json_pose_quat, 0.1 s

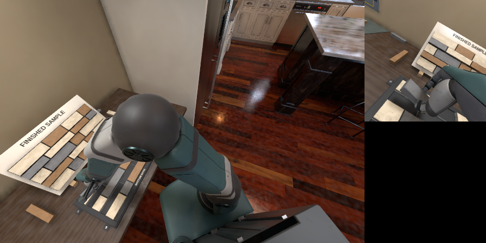R 268 478 923, -17 16 -97, 69 72 -1, 12, tips 15 28 124, 15 65 125, 6 45 63. Base. Camera 10 149 1573, 57 -20 -80, -33 -94 0
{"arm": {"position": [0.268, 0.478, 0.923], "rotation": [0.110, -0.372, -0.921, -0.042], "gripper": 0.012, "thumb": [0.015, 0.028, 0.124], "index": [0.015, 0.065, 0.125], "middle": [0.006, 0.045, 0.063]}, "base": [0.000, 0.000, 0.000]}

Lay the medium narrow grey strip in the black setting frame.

{"arm": {"position": [0.254, 0.495, 0.907], "rotation": [0.120, -0.367, -0.921, -0.047], "gripper": 0.000, "thumb": [0.017, 0.046, 0.119], "index": [0.018, 0.048, 0.119]}}
